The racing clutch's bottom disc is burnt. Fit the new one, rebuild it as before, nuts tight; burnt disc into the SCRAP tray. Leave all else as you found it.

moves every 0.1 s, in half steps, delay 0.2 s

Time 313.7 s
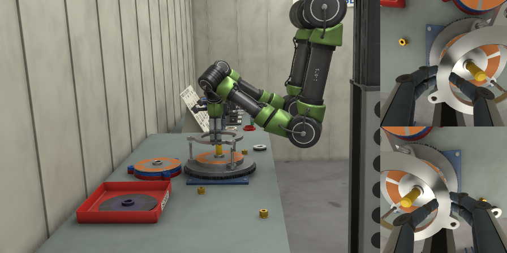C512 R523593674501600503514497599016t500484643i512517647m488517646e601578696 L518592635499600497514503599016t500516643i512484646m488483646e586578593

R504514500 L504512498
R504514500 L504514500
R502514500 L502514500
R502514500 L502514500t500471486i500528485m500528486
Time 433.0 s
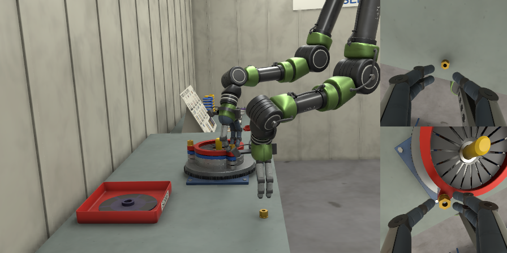C512 R530596629506599508553490584034t500474645i512525647m488524646e614528674 L544609545500600492500508600034t500526646i512474646m488475646e619535573

R508494503500372500500
R506496502498352500500
R504496500498344500500
R504496500496342498500
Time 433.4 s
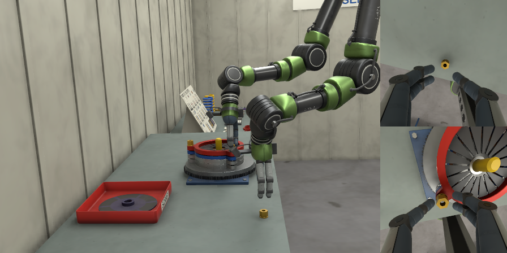C512 R531596630502599512508488599033t500474646i512525647m488524646e611526674 L544609545500600492500508600034t500526646i512474646m488475646e619535573

R506496500496342498500
R506496502498342496500
R506496504498342496500
R506496504500342496500
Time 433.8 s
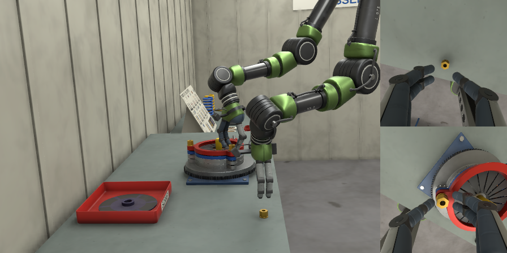C512 R530596630492599508430489570033t500474646i512525647m488524646e601520671 L543609545500600492500508600034t500526646i512474646m488475646e619535573

R506496504500342496500
R506496504502342496500
R504496504502342496500
R504496504502342496500
